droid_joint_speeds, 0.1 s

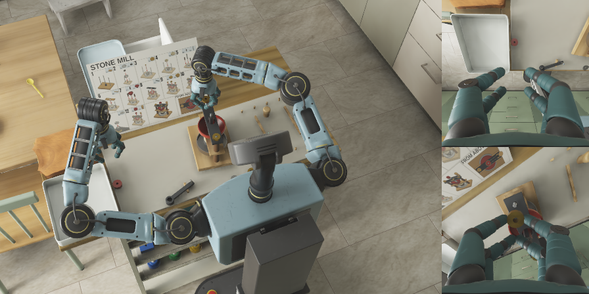R joints 114 7 -105 62 -64 91 -7, 534 -14 224, 0 0 -100, -50 -86 0, 21, tips 19 -18 130, 19 19 131, -19 7 126, -19 -6 127. L joints 122 73 -91 103 -72 116 -55, 403 360 300, 0 -1 -100, 0 -100 1, 31, tips 19 23 131, 19 -24 131, -19 -24 131, -19 24 131. Torso joints 714. Base. Camera -532 362 1649, 51 -21 -83, -37 -93 1

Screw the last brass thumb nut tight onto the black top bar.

[-0.06, 0.00, -0.03, -0.05, -0.04, -0.04, -0.06, 0.94, 0.000, 0.000, 0.000, 0.000, 0.000, 0.000, 0.000, 0.000, 0.000, 0.000, 0.000, 0.000, 0.00, 0.00, 0.00, 0.00, 0.00, 0.00, 0.00, 0.72, 0.000, 0.000, 0.000, 0.000, 0.000, 0.000, 0.000, 0.000, 0.000, 0.000, 0.000, 0.000, 0.000, 0.000, 0.000, 0.00]
